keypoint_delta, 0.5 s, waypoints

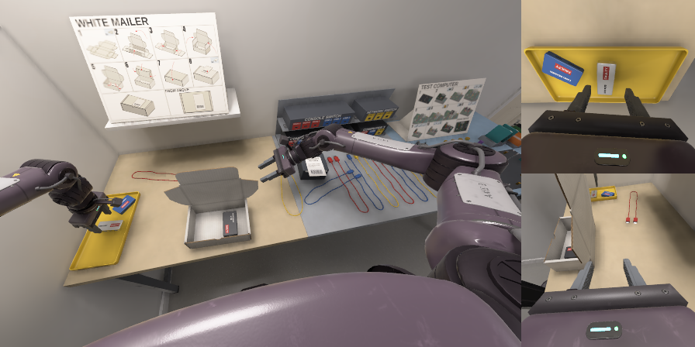R 9 533 423, -81 57 -11, -14 0 99, 55. L -584 615 260, -27 96 -2, 6 0 -100, 63. Base. Camera 687, 0 79 62, 100 0 0

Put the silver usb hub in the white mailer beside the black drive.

R501500500500500499500500499 L502500506502499499499499499 B500500500
